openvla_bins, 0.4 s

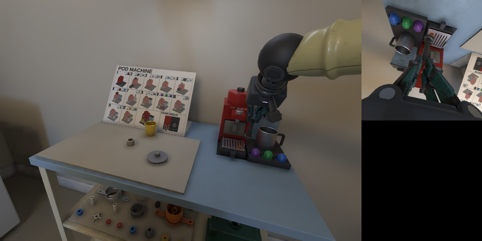R 233 -24 515, 17 40 90, -95 -17 26, 11. Camera 341, 7 -92 -38

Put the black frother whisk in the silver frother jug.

190 109 161 129 121 126 0
